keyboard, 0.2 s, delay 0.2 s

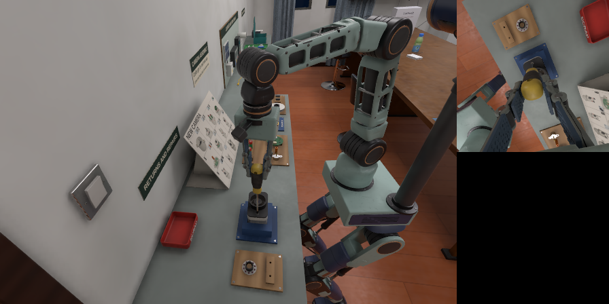R 48 435 473, 0 100 0, -95 0 31, 31. Base. Camera 731, -4 61 79, 100 7 0

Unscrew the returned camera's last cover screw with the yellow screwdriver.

> a1 s1 q24 x31
